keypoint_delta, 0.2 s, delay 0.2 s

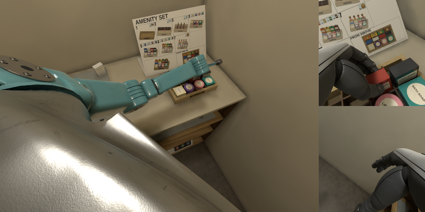R 312 738 -196, 0 100 0, 93 0 36, 96, tips 15 -12 123, 21 106 124, 4 106 125. L 194 538 536, 38 91 15, 38 -1 -92, 21, tips 16 -28 124, 24 -64 126, 6 -65 125. Base. Head 40 58. Camera 1469, 0 85 53, 100 0 0

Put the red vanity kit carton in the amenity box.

R500500500t500500500 L500508500494499514506499486t501483495i499511497m499508497 B500500500 E499500
